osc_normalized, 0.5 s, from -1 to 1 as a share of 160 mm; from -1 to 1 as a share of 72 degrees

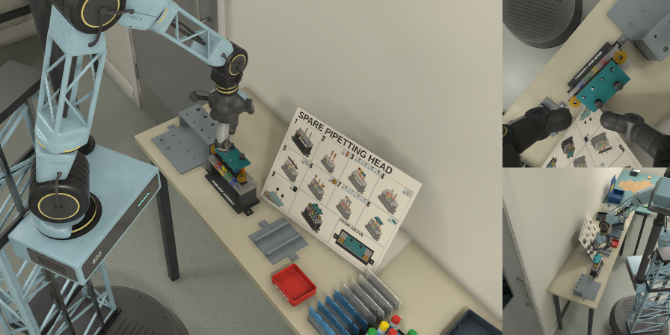R 284 417 242, 0 1 -100, -20 98 1, 33, tips 0 -29 158, 30 118 162, 0 27 160, -30 120 161. Base. Camera 915 -736 1509, -30 62 -72, 90 44 0

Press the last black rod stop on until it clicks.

[-0.134, -0.205, 0.220, 0.000, 0.000, 0.000, 0.34, 0.000, -0.019, 0.006, 0.000, 0.006, -0.005, 0.000, 0.026, 0.005, 0.000, 0.010, -0.011, 0.000, 0.000, 0.000]
